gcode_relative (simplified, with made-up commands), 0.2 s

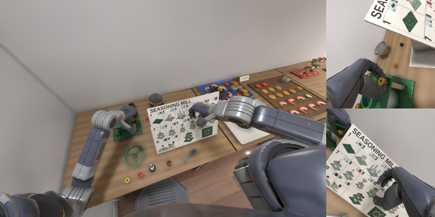R 363 -221 232, 0 -1 -100, 97 25 0, 32, tips 15 23 124, 24 70 125, 6 70 125, -10 40 66, -21 39 60. L 480 110 141, 19 11 -98, -79 60 -9, 17, tips 15 -31 124, 24 -63 125, 6 -63 125, -10 -43 56, -22 -42 51. Base. Camera 105 -14 691, 61 -10 -79, -17 -99 0

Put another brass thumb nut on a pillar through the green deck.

T1 G91 G1 X0.0 Y0.0 Z0.0 A0.0 B0.0 C0.0 S31.3
T2 G91 G1 X-0.8 Y0.0 Z-1.0 A0.0 B0.0 C0.0 S2.5
